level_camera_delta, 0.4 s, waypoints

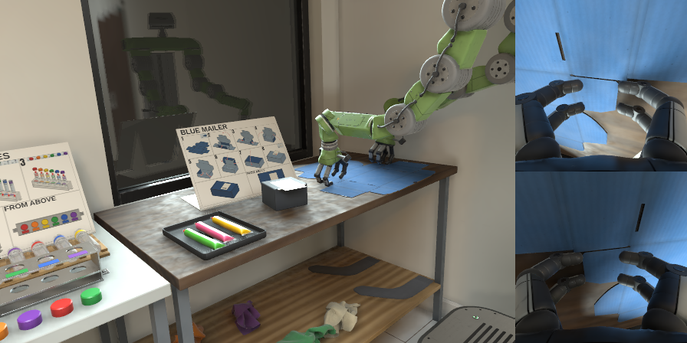R 522 419 1692, -26 96 -6, -71 -23 -67, 46, tips 18 -31 130, 18 31 130, -18 31 130, -18 -31 130. L 268 420 1466, 9 96 25, -75 23 -62, 44, tips 18 29 130, 18 -31 130, -18 -31 130, -18 31 130. Base. Camera 426, -2 24 97, 100 7 0

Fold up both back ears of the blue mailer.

R520506407488503491501t500499501i500501500m500500500r500500500 L515506414489503489505t500505503i500500500m500500500r500500500 B500500500
